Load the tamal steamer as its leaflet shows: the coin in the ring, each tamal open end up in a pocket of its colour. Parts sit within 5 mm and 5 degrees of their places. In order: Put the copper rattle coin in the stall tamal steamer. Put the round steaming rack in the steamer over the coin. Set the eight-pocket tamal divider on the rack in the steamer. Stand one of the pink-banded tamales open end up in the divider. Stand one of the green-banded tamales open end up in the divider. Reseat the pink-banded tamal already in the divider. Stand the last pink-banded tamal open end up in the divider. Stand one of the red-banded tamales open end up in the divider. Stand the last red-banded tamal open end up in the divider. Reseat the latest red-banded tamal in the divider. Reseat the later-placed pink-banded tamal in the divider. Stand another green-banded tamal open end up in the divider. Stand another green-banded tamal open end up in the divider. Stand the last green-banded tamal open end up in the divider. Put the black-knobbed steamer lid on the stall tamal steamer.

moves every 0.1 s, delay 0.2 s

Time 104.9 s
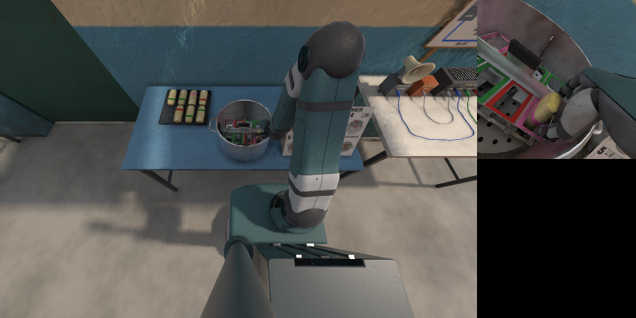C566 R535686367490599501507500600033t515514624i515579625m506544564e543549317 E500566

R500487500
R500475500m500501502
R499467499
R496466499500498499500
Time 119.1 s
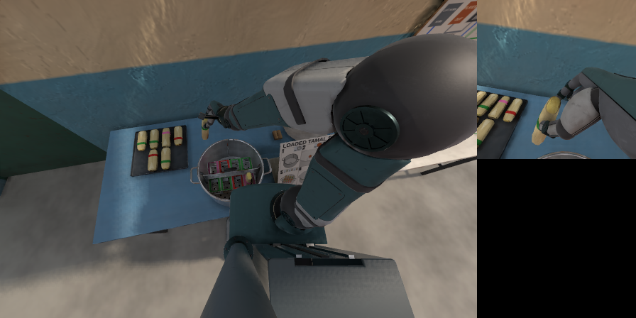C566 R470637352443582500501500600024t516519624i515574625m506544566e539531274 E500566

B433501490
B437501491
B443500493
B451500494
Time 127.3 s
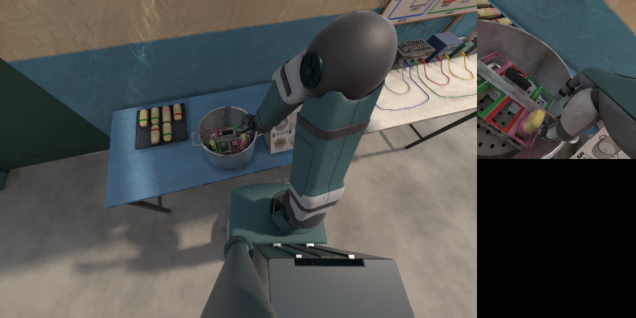C566 R512671360493600498481500598034t515513624i515581625m506544574e536538299 E500566

R500516500
R500514500
R500514500
R500514500
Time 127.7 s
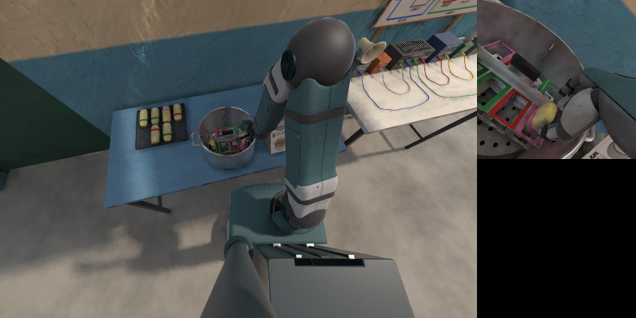C566 R512680360493600498480500598034t515513624i515581625m506544574e533544309 E500566

R500510499
hold
hold
R501500500
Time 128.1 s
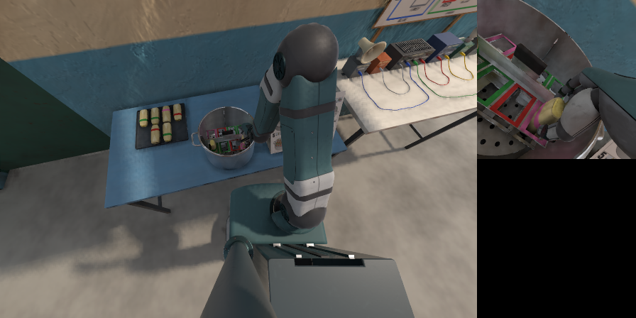C566 R512686360493600498480500598034t515513624i515581625m506544574e531548314 E500566

Rt500504500i500496500
Rt500506500i500495500
Ri500495500
Rt500504500i500495500
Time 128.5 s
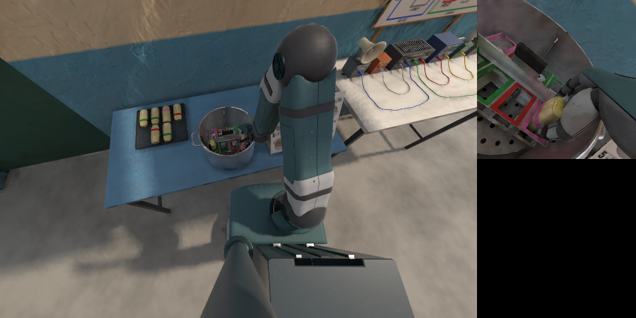C566 R512686360493600498480500598034t515513624i515580625m506544574e531548314 E500566

Rt500499500i500499500
Rt500503500i500496500m500500499
Rt501506499i501494499m500500497
Ri501495499
R500500500500499500500t501508499i501494499m500500497
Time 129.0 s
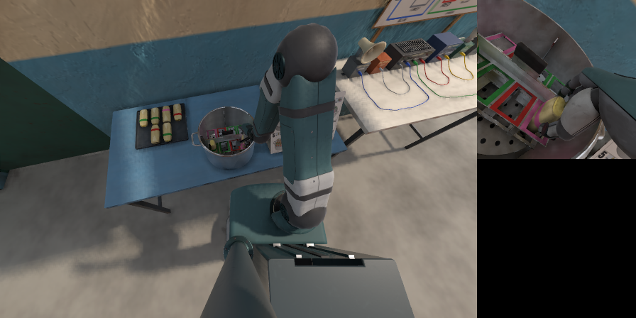C566 R512686360493600498480500598028t515516624i515576626m506544574e531548314 E500566

Rm500500497
R500500500500500500500m500500497
R500499500m500500497
R500495500
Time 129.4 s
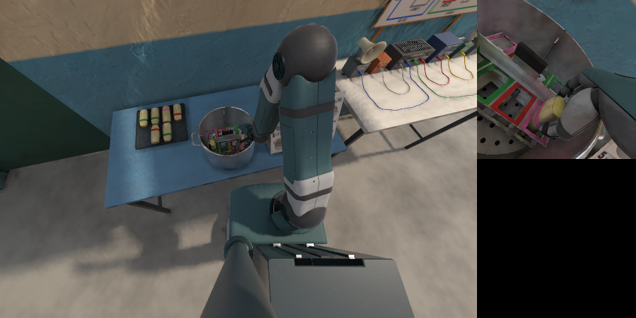C566 R512686360493600499480500598026t515518624i516575625m506544570e531548314 E500566

R501488500t500506499m500500497
R501483500
R501480499
R501477499
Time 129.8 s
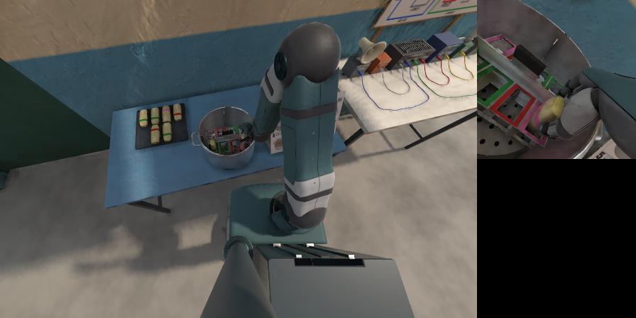C566 R512684360493600499480500598026t515518624i516575625m506544567e532546312 E500566

R501473500
R501471500
R500470500
R500473500
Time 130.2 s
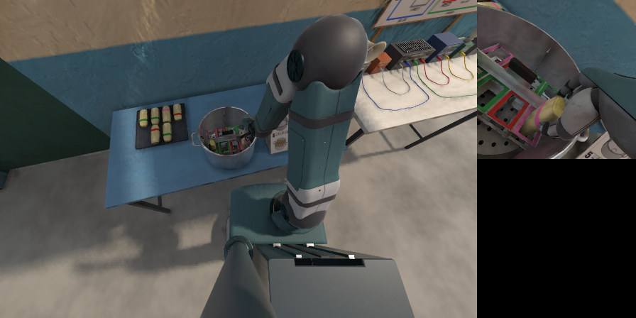C566 R513675360493600499480500598026t515518624i516575625m506544565e535540303 E500566

R500477500
R500485500
R500492501
hold
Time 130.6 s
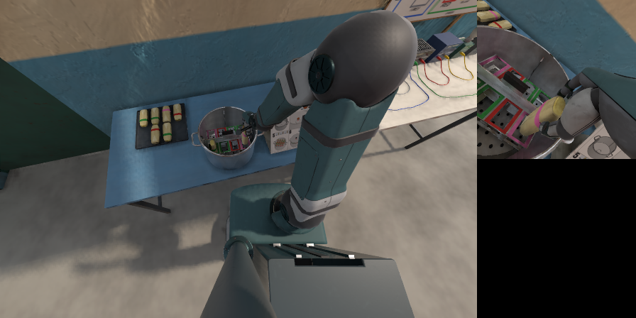C566 R513665360493600499480500598026t515518624i516575625m506544565e538535292 E500566

hold
hold
R500506500
R501512500500501500500
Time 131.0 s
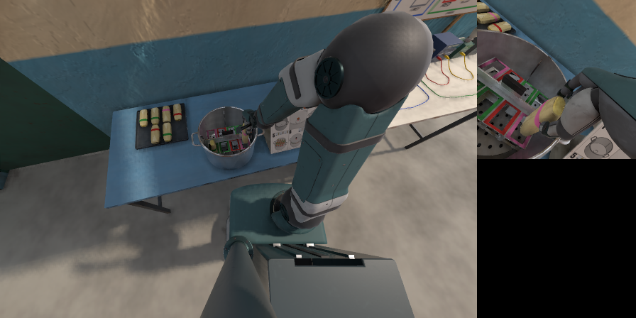C566 R513662360493600499480500598026t515518624i516575625m506544565e539534290 E500566

R501515500
R501515500
R501516499
R501517500
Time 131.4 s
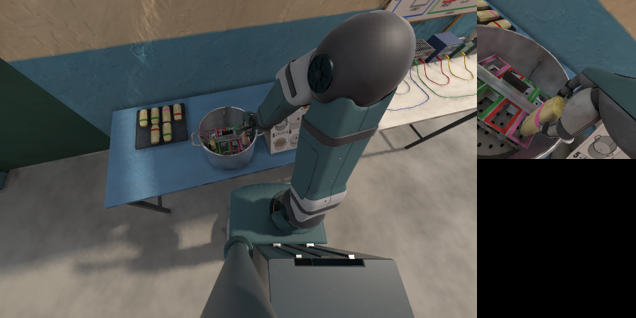C566 R513666360493600498481500598026t515518624i516575625m506544565e538536294 E500566

R501519500
R500520500
R500520500
R501519501
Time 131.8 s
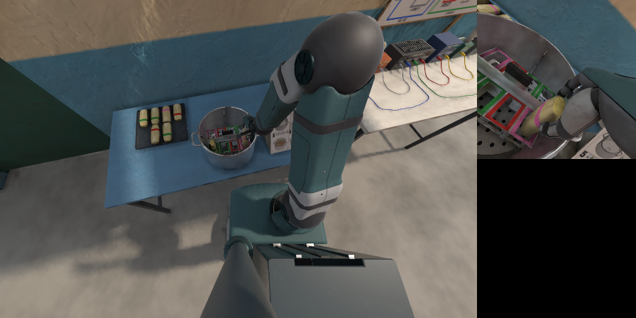C566 R513672360493600498481500598026t515518624i516575625m506544565e535539301 E500566

R501518501500501500500
R501517500t501506499m500501500
R500515500
R500512500
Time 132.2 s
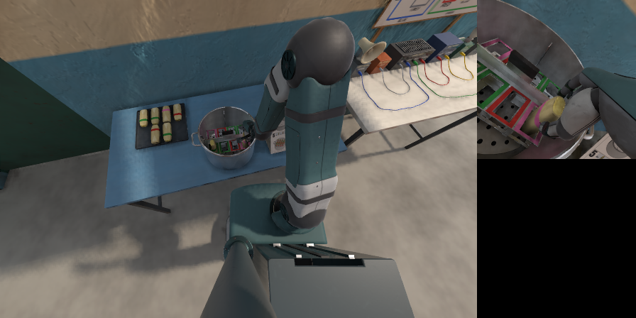C566 R513682361493600498481500598026t515518624i516575625m506544565e533545310 E500566

R500506500
hold
hold
hold
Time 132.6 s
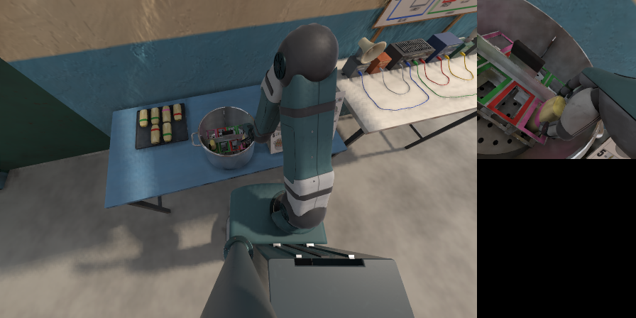C566 R513686361493600498482500598027t515518624i516574625m506545565e532548315 E500566

R500501500t501505500i500495500
Rt500502500i500498500
R499501500t500499500i500501500
Rt500497500i500503500
R500501500501500500500t500497500i500504500
hold
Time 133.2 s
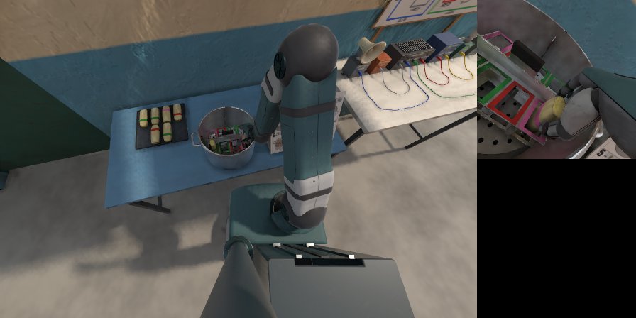C566 R513686361493600498482500598028t515517624i515575625m506545565e532548315 E500566

R500500500500500500500
Ri500501500m500499503
Ri500501500m500499505
R500498500t500497500i500503500m500500506
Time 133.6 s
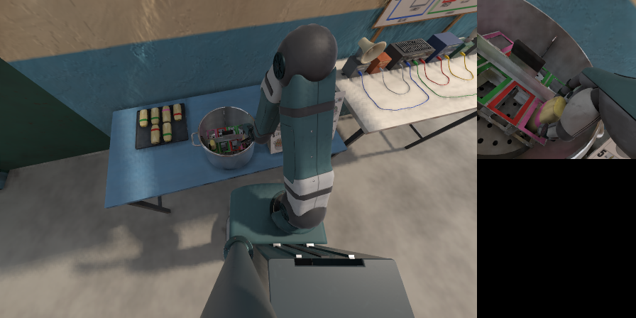C566 R513687361492600499482499598032t515514624i515579625m506545565e531549315 E500566

R500487500m500500505
R500474500m500500504
R500466499500499499500
R498465501500498499500
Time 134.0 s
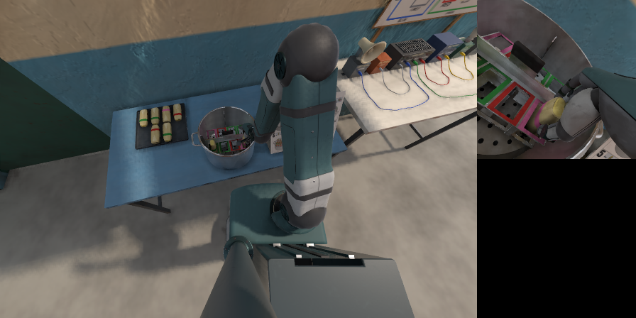C566 R513685361492600499481500598035t515512624i515581625m506544572e532547313 E500566

R489467506500493497500
R478469511501487494500
R471476513502483493500
R469485514503483493500
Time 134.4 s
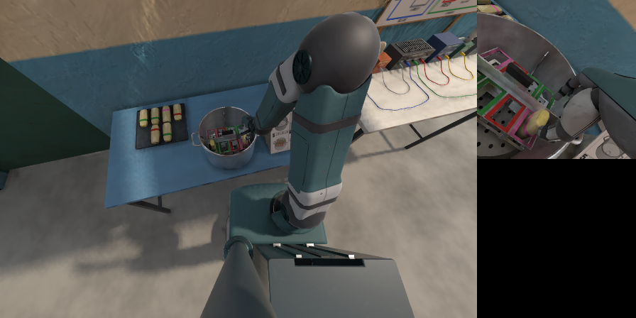C566 R512672361494600499479500598036t515511624i515582625m506544574e535538300 E500566

R468491515503482493500
R467493515504482493500
R466495514505482493500
R466497513505483493500
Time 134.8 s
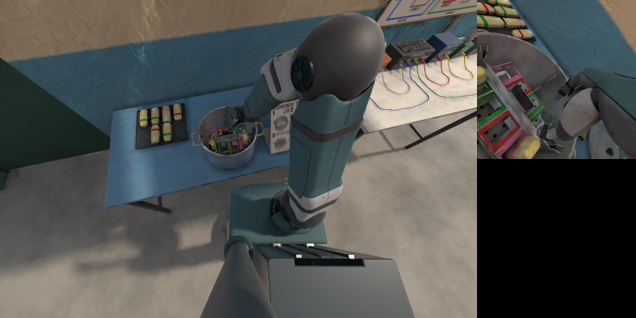C566 R500663368506600503454500589036t515511624i515582625m506544574e533538297 E500566

R465498514506483493500
R464498515507483494500
R463499515507483494500
R463500515508483494500
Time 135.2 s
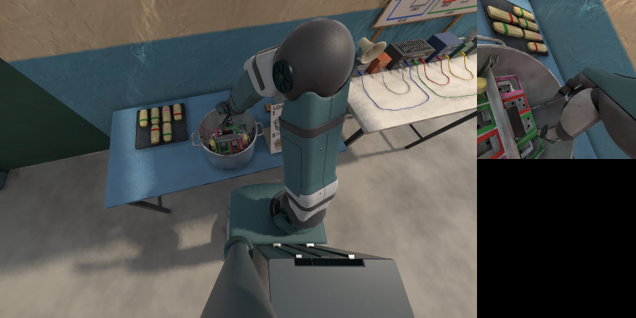C566 R488662374513599511435500576036t515511624i515582625m506544574e527540300 E500566

R462501516509483494500
R461501517509484495500
R459500517510484495500
R457501518511484495500
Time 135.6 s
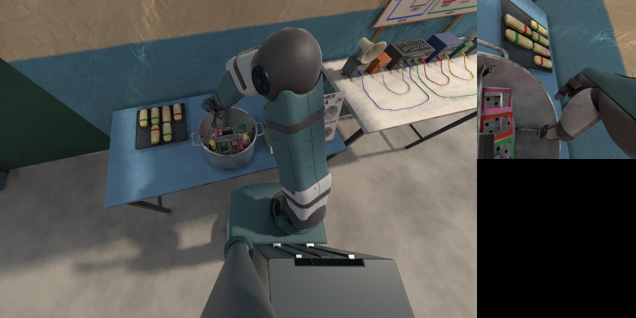C566 R472661382519594527417500555036t515511624i515582625m506544574e520545305 E500566

R456502519511485496500
R455503520512485497500
R453505520513485497500
R452509521514486497500
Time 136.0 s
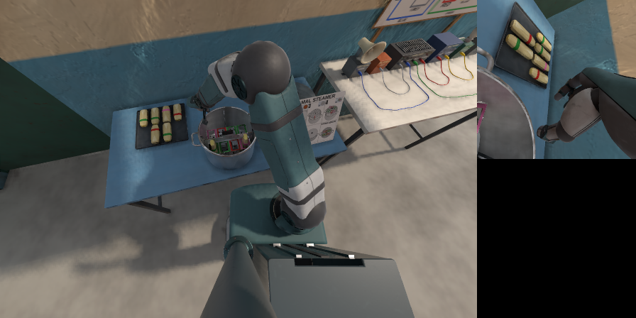C566 R456662390518589543407501537036t515511624i515582625m506544574e512552310 E500566

R452515521514487498500
R456520520513489499500
R468524514509493500500
R481525507505496500500
